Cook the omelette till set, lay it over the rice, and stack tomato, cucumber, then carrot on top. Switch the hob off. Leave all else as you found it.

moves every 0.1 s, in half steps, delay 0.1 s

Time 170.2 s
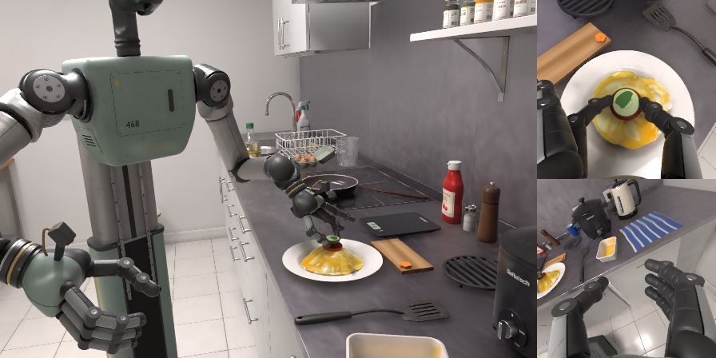C515 R450576381590544499486526405053t500464645i523534647m500535647r477535646e337554438 L536612521554574459436505424034t500526645i523401633m500474647r477404635e474585628

hold
hold
hold
hold
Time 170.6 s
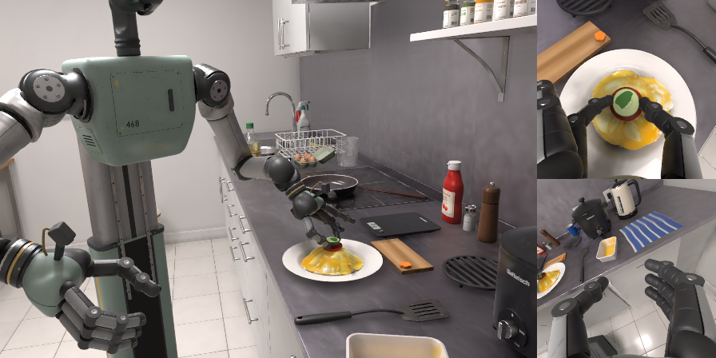C515 R450576381590544498486526405053t500464645i523534647m500535647r477535646e337554438 L536612521554574459436504424034t500526645i523401633m500474647r477404635e474585628

L499498501
hold
L499498501
hold
hold
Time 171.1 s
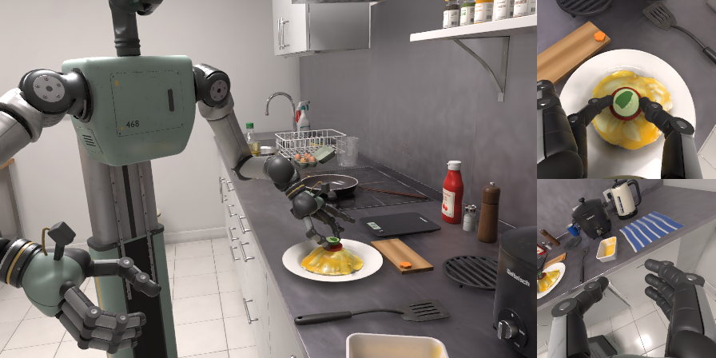C515 R450576381590544499486526405053t500464645i523534647m500535647r477535646e337554438 L535612521554574459436504424034t500526645i523401633m500474647r477404635e475585628

hold
Lt500499499i500499499m500503499r500498499
Lt500502499i500497497m500499499r500495496
Lt500505500i500496496m500497500r500494495
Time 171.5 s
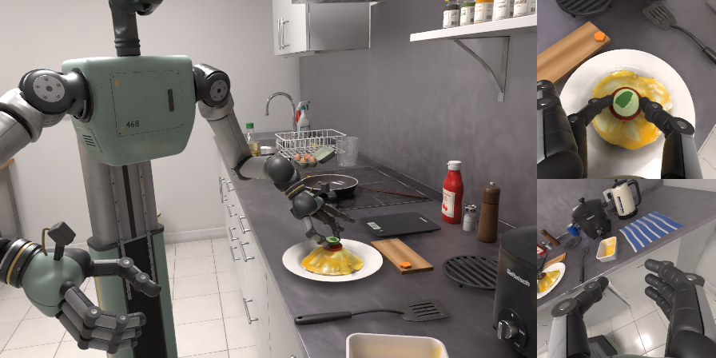C515 R450576381590544498486526405053t500464645i523534647m500535647r477535646e337554438 L535612521554574459436504424036t500527645i523402633m500474647r477401633e475585628

Li500496496m500496500
Li500497498
L500498503m500499500
L500492503i500496496
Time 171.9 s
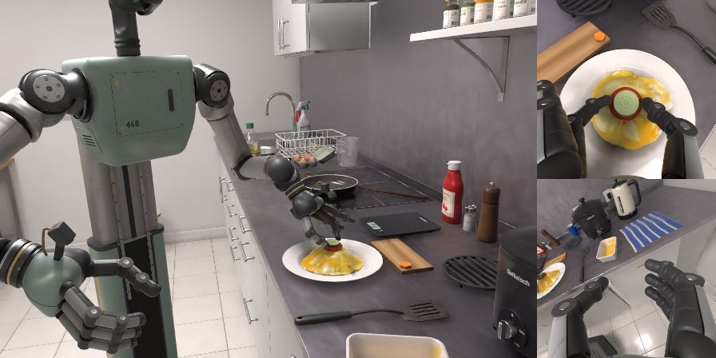C515 R450576381590544498486526405053t500464645i523534647m500535647r477535646e337554438 L535612521554574459436504424043t500531645i523401632m500470647r477398630e475585628

L499484501
L497476500i500498498
L500470500
L508460500
